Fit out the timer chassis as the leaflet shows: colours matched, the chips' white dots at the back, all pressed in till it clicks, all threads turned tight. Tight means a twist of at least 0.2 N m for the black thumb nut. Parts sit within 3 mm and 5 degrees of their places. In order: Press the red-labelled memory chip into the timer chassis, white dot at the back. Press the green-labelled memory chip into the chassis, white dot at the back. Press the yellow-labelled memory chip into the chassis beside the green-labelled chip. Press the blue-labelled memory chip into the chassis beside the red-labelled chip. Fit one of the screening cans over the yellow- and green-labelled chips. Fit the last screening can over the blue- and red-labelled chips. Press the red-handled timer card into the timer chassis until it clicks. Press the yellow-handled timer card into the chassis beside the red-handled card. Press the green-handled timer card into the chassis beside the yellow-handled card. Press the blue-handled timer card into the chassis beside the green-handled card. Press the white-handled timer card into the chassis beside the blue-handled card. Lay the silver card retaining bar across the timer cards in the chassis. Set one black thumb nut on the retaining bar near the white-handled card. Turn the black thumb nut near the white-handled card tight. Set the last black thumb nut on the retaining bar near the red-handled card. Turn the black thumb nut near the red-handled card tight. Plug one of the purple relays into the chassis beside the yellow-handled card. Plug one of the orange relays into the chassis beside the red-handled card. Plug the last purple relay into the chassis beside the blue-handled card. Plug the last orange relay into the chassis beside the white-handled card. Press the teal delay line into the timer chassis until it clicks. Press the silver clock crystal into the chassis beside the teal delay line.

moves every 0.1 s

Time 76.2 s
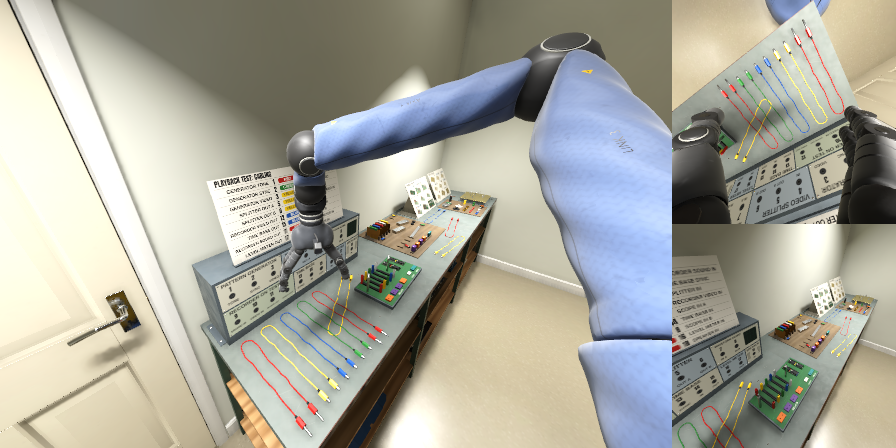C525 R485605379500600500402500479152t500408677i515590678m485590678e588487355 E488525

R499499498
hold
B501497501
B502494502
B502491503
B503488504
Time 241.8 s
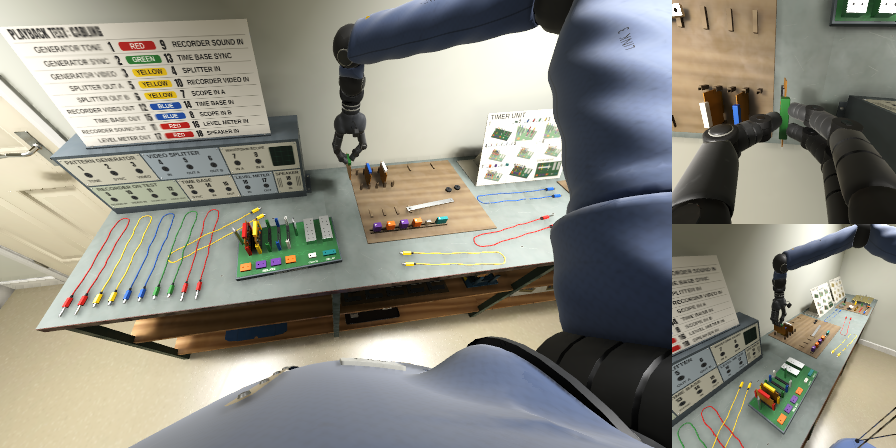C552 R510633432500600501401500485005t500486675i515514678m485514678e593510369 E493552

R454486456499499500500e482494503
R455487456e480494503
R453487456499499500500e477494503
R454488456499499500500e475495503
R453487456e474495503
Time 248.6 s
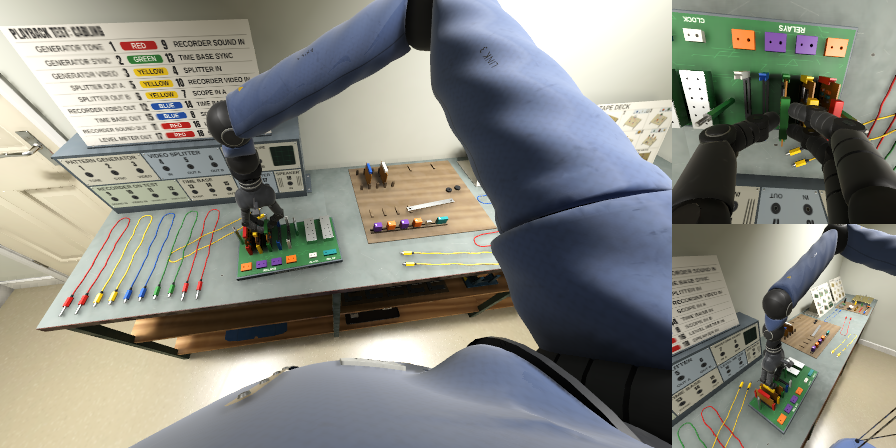C552 R440651365496600499402496479009t500483675i515514677m485514677e541518375 E493552

R499498498
R499493498
R499486499t500502500i500499500
R504478503i500498499m500498499
R511476509t500501500i500500499m500500499
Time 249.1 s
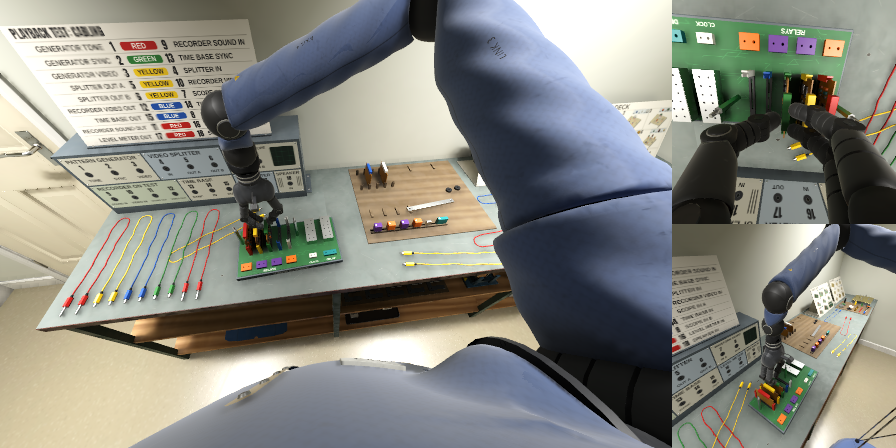C552 R442645366497600500402497479008t500485675i515515677m485515677e542515375 E493552

R522479519500500499500t500498500i500501500m500501500e523485498
R532484528t500497501i500502501m500502501e531487498
R541489536500501499500i500502501e538491499
R546493540e541496499
R548496542500501499500m500501500e541498499
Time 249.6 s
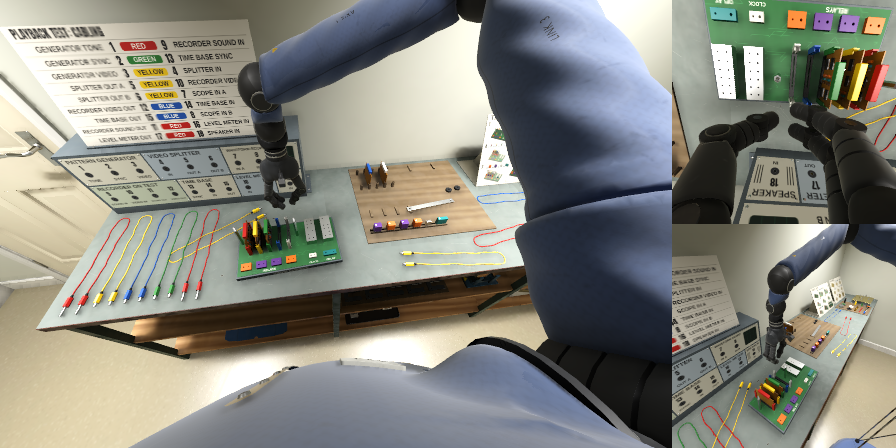C552 R461639383498600499402498480013t500482676i515517678m485517678e560508373 E493552

R547498542500501499500e538500498
R547498543501502499500e536500497
R548498542e534500496
R549498542501501498500t500499500
R548498542
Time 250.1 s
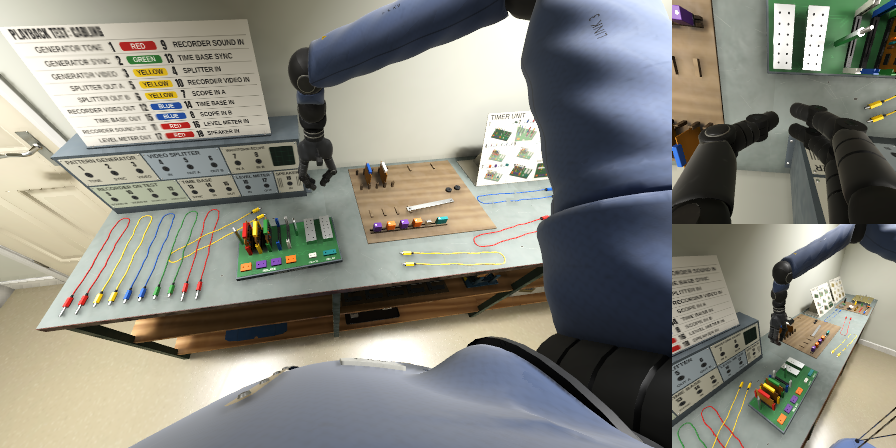C552 R486638405499600500402499482013t500481676i515517678m485518678e579507371 E493552

R548499542500502499500
R548498543e525503496
R548498542e521502496
R546497541501501499500e518503496
R546499541e516505497
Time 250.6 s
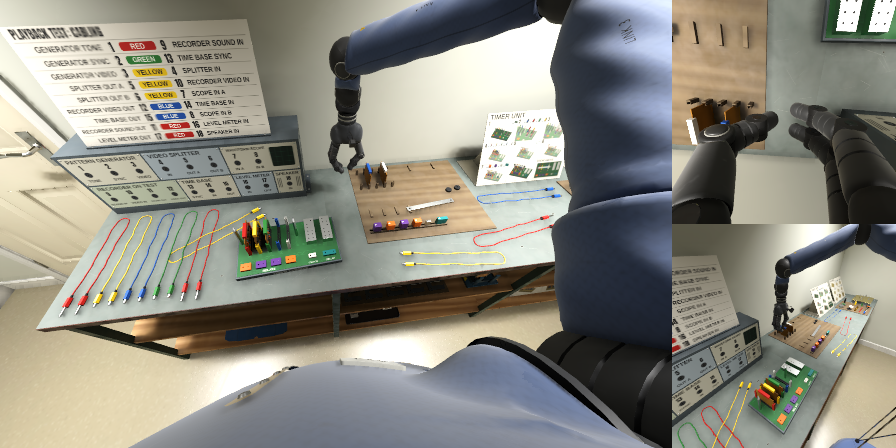C552 R511638428500600499401500484014t500481676i515517678m485518678e592508368 E493552

R545499541501501500500e514508499
R543501538501501500500e517520502
R539504533501501499500e513523503
R531509526501501499500
R523510522
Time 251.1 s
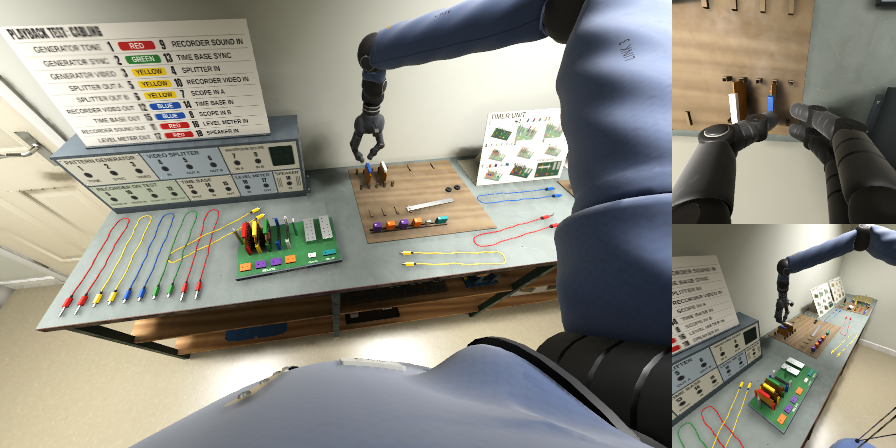C552 R532641446500600499401499486014t500481676i515517678m485518678e599514368 E493552

R515513514
R509514508
R504513503
R501510500
R500505499
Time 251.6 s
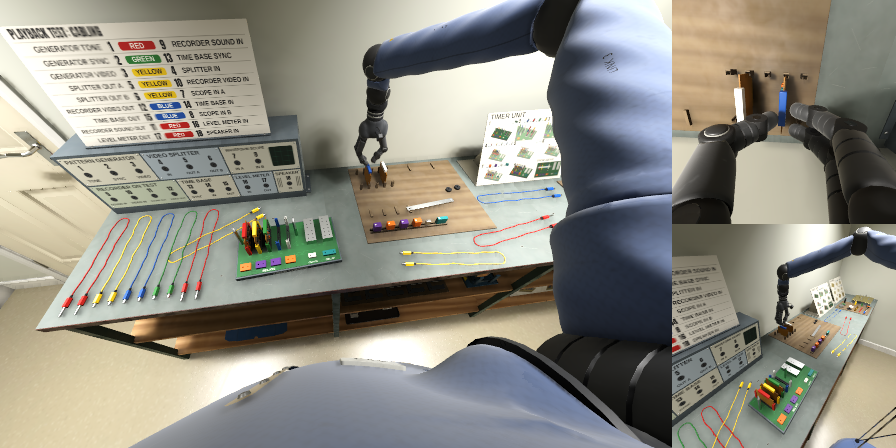C552 R535647450500600500401500486014t500481676i515517678m485518678e599519369 E493552

R499501499
R499500498
hold
hold
R499498499
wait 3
R500505499
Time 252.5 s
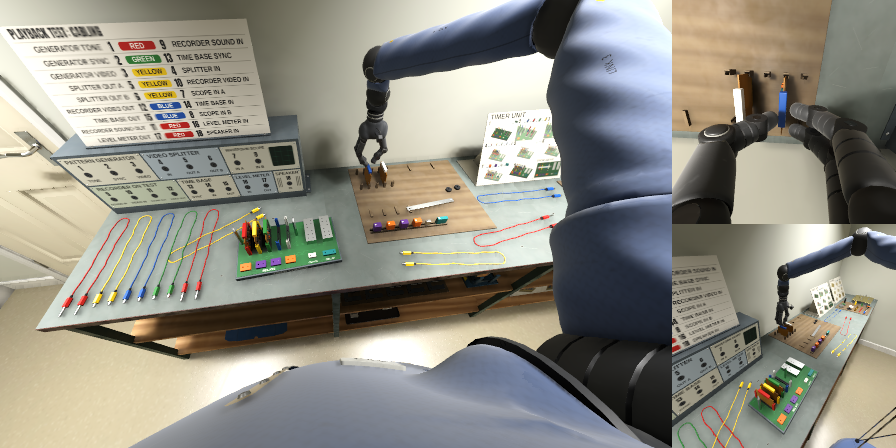C552 R536648450500600500401500486014t500481676i515517678m485518678e600520370 E493552

R501511499
R501515499
R500514499e503523504
R499511498
R499507498
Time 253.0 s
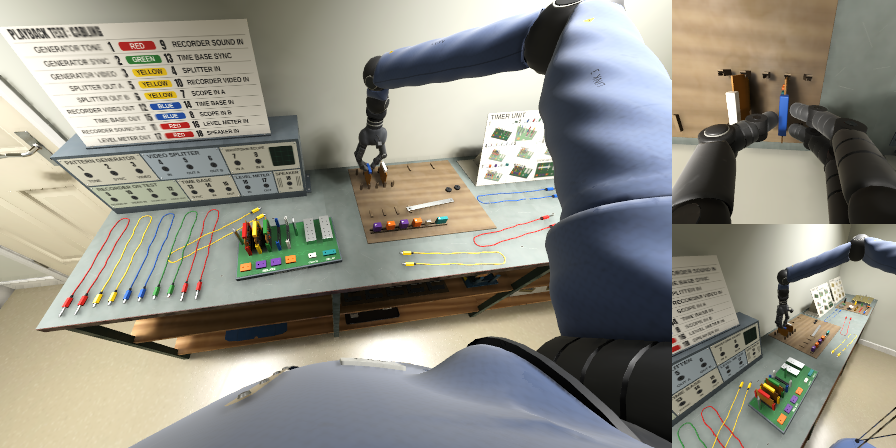C552 R536655450500600500401500486014t500481676i515517678m485518678e601527371 E493552

R499502499
hold
Rt500503500i500497500m500496500
Rt500504500i500496500
Rt500504500i500496500m500495500
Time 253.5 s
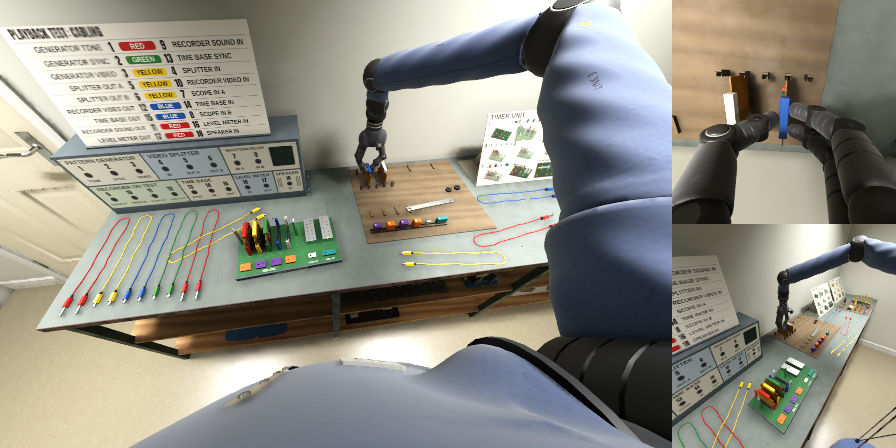C552 R536656450500600500401500486010t500483676i515515678m485516678e601528371 E493552

Rt500501500i500499500m500499500
Rt500513494i500490496m500490496
Rt500527486i500479490m500479490
Rt500535478i500472485m500472485
Rt500534480
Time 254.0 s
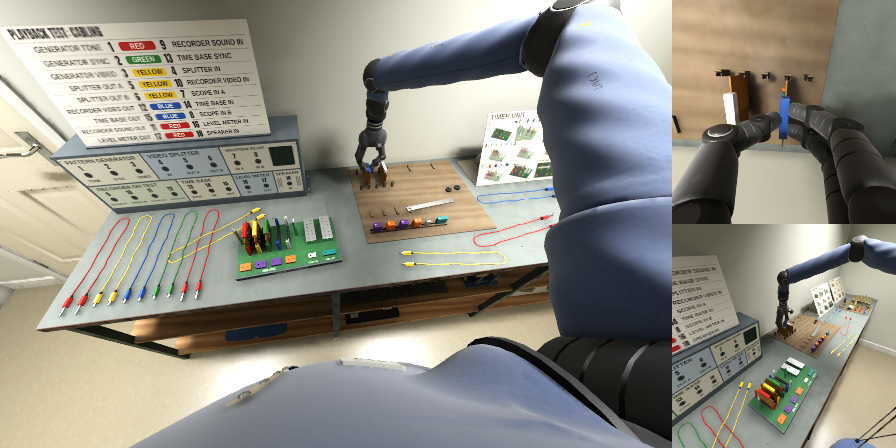C552 R536656450500600500401500486006t500486675i515514677m485514677e601528371 E493552

Ri500472486m500471486
hold
hold
R499492498
R499485498
R499474499
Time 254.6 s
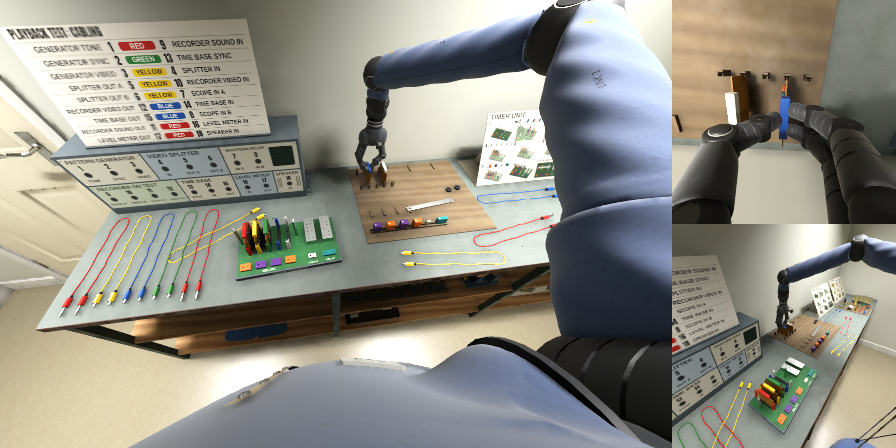C552 R536654449500600500401500486005t500486675i515514677m485514677e602526370 E493552

R499468498
R494467495
R488469489
R477472479e494484498
R468475470
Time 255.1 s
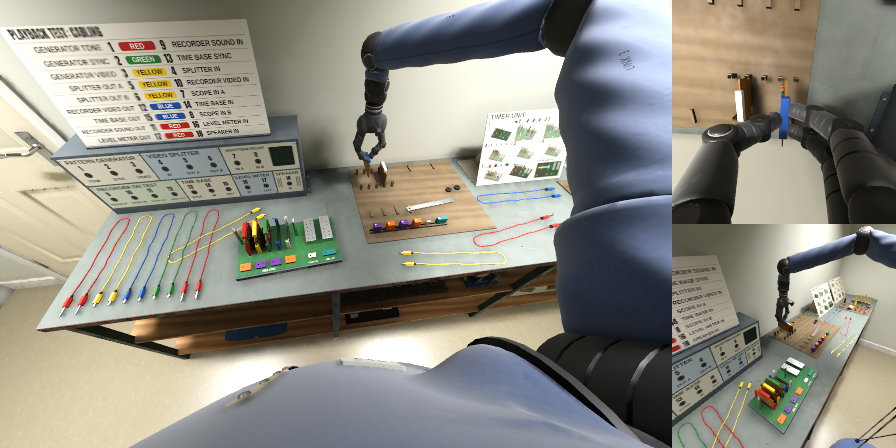C552 R531639445500600500401500486005t500486675i515514677m485514678e602518368 E493552

R459479462500499500500
R456482458
R455485457499499500500e486492502
R454486457499499500500e482491503
R453487457499499500500e480493504
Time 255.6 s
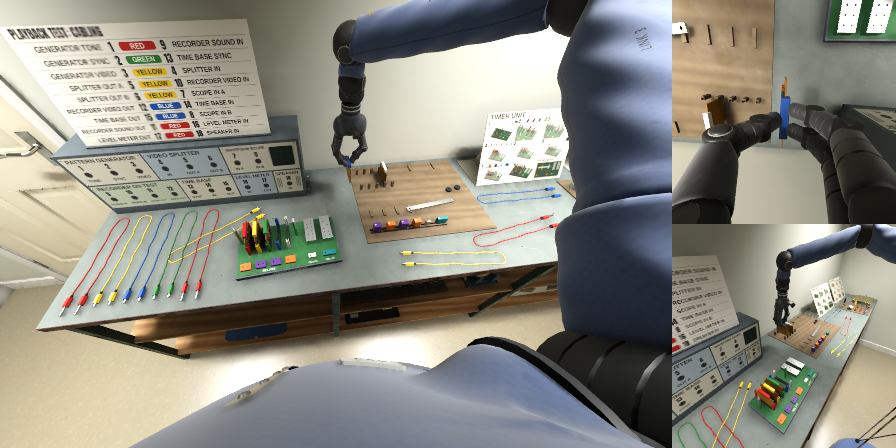C552 R509630425500600501401500485005t500486675i515514677m485514678e597511368 E493552

R454487457499499500500e478492504
R453487456499499500500e471480501
R454487457499498500500e469478500
R453487456e470486501
R453487456e472494503
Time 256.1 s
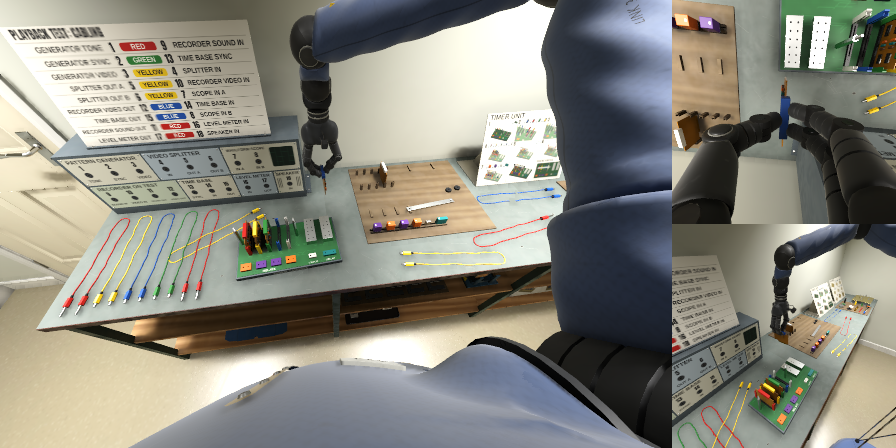C552 R486624403501600500402501482005t500486675i515514677m485514678e583502369 E493552

R455487457499499501500e471495503
R455487458e469494502
R455488458500499500500
R455489458500499500500
R459492462
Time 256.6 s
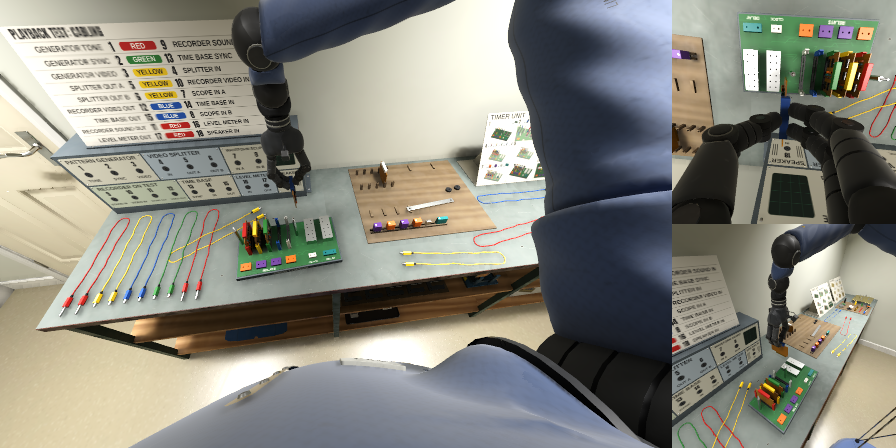C552 R463618381500600501402501481005t500486675i515514677m485514678e565498369 E493552

R464496466e469500501
R470501472e473502501
R476506477e477506502
R483511483
R490513489
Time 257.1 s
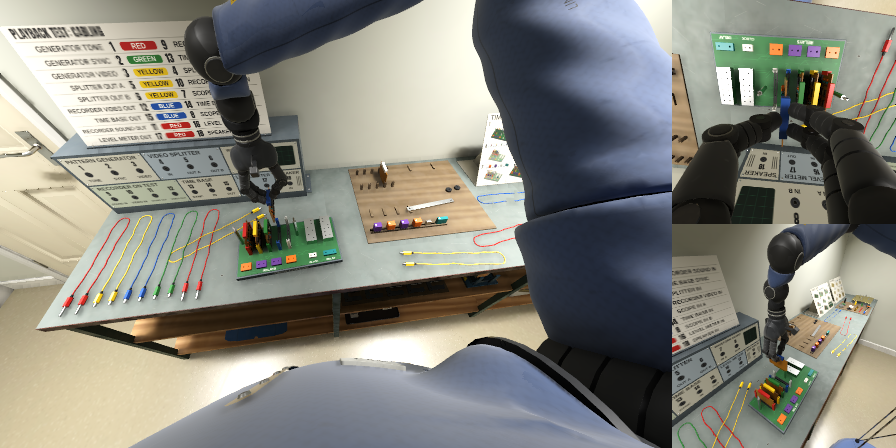C552 R449620368500600500402500480005t500486675i515514677m485514678e552499370 E493552

R495512495
R498509498
R499504499
R499501498t500532481m500471484
R499500498
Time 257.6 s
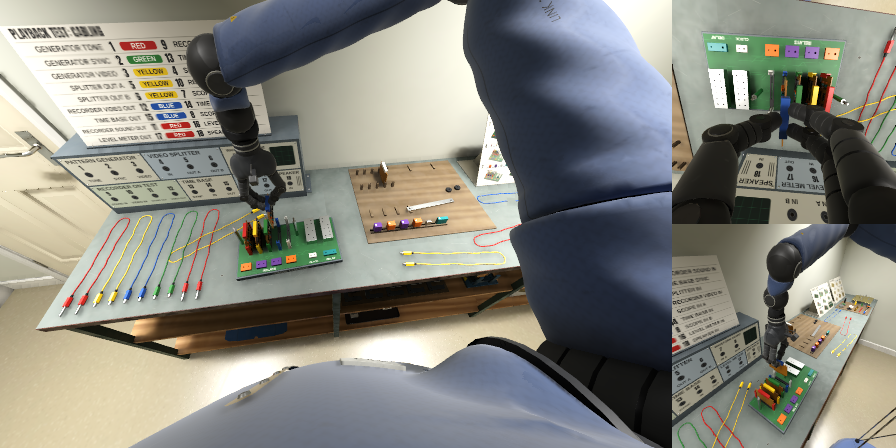C552 R448624367500600500402500480005t500486675i515514677m485514678e550502371 E493552

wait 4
R499499499
hold
hold
R500508498500499500500
R501518498500499501500
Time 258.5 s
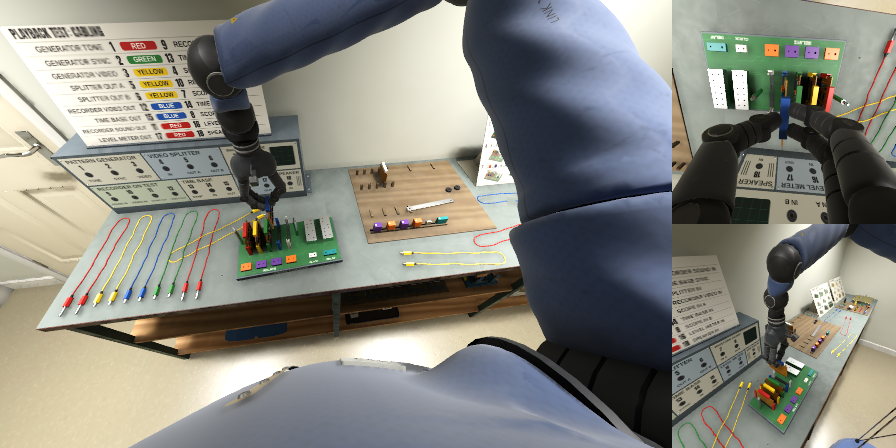C552 R448626367500600500402500480005t500486675i515514677m485513677e550503372 E493552

R501525498500499501500
R500524499500499501500e501516506
R500522498e499515505
R499518498e499513504
R499514498e498511503
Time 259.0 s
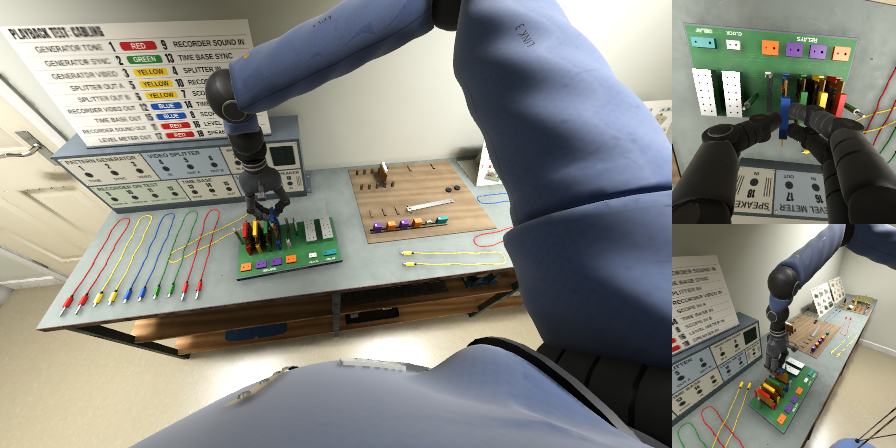C552 R448638366499600499402498479005t500486675i515514677m485513677e550511374 E493552

R499512499
R500513499
R500515499
R499515499
R499514499
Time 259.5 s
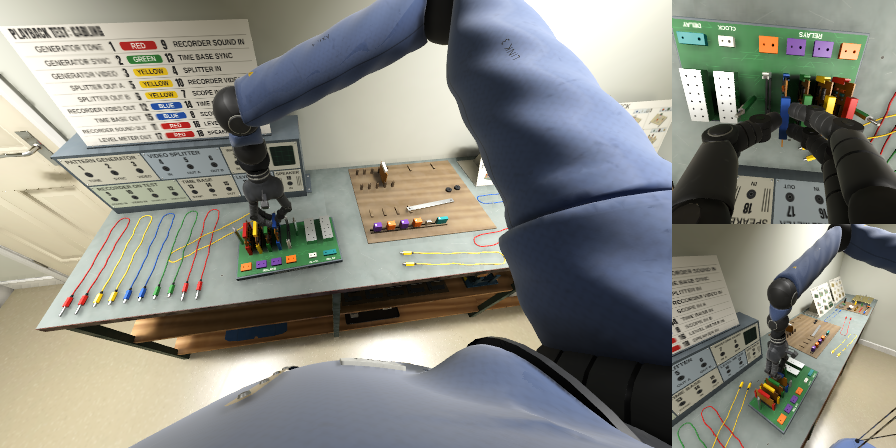C552 R448645366499600499402498479005t500486675i515514677m485513677e549516376 E493552

R500513499
R501511499
R500509499
R500508499
R500511498
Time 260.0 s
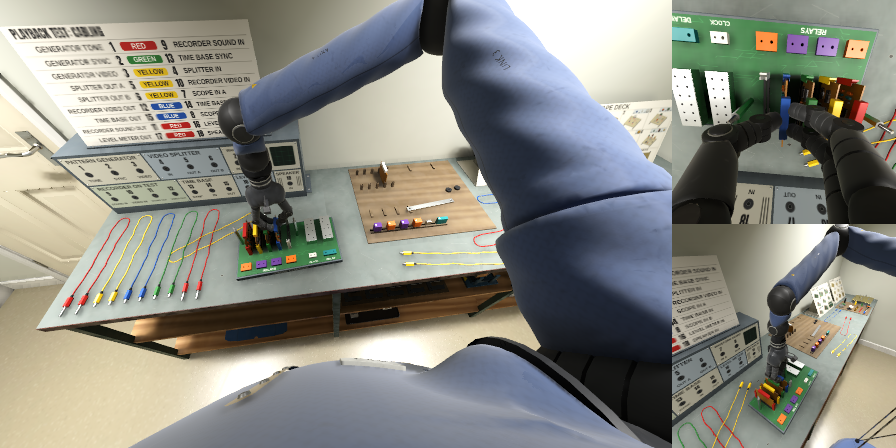C552 R448651367498600500402498479005t500486675i515514677m485513677e548520377 E493552

R500513499e498508502
R500516499t500533480m500473486e496510502
R500520498e494512502
R500522498
R500522499
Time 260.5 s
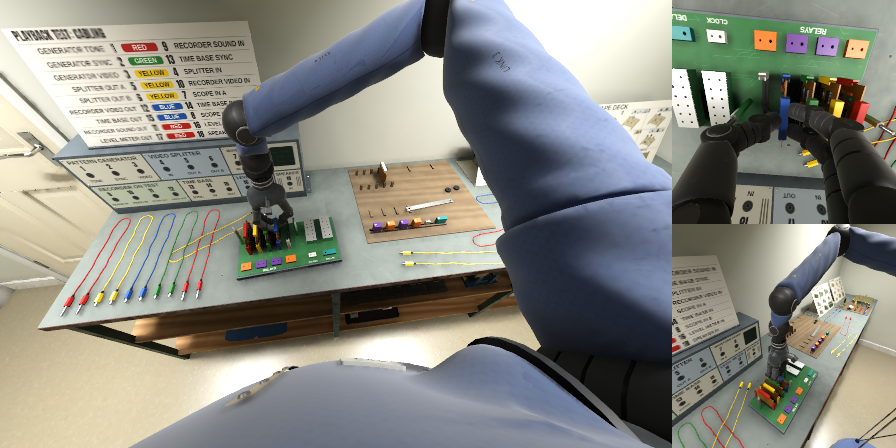C552 R448652368496600499402496479005t500485675i515513676m485512676e549521378 E493552

R500522499
hold
hold
R500511498t500518492i500486494m500486494
R500502498t500501500i500500501m500500501
